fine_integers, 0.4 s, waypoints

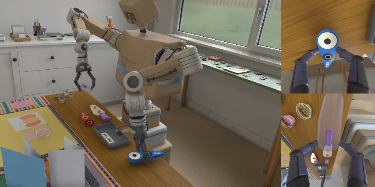R 302 -159 83, 0 27 -96, -100 1 0, 55, tips 0 -35 146, 0 36 146. L 335 471 37, -17 4 -98, -26 -97 0, 41, tips 0 28 146, 0 -29 146. Base. Camera 825 1103 620, -55 -75 -38, -82 56 8
30192,-15869,8253,-20635,20826,2899,5454,0,-3496,14553,0,3618,14610,33472,47057,3697,-30831,4062,2687,4085,0,2816,14563,0,-2929,14630,0,0,0

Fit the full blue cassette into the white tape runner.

30178,-15898,8263,-20631,20822,2900,3980,0,-102,13375,0,-1212,12611,32988,39541,7121,-31231,-303,2192,2631,0,1048,14060,0,-243,13806,0,1,0
